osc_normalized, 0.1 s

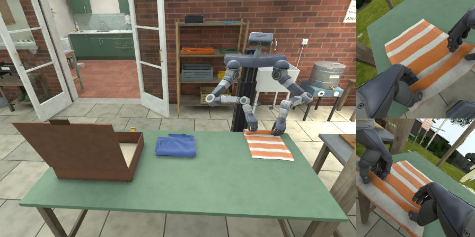R 500 -78 853, 12 16 -98, 98 15 14, 25, tips 15 26 124, 21 67 125, 4 66 125, -13 65 122, -28 67 109. L 504 78 829, -31 -15 -94, -95 16 28, 24, tips 15 -26 124, 21 -66 125, 4 -65 125, -13 -65 122, -28 -68 109. Base. Camera 1811 -606 1744, -85 -5 -52, -5 100 -2

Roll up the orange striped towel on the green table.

[-0.072, -0.001, 0.002, -0.006, 0.006, 0.000, 0.43, 0.001, 0.014, -0.001, 0.000, 0.000, 0.000, 0.001, -0.008, 0.001, 0.000, -0.020, 0.000, 0.000, -0.022, 0.000, 0.005, -0.002, 0.007, -0.007, -0.074, 0.001, 0.44, 0.000, 0.000, 0.000, 0.000, 0.000, 0.000, 0.000, 0.000, 0.000, 0.000, 0.000, 0.000, 0.000, 0.000, 0.000, 0.000, 0.000, 0.000]
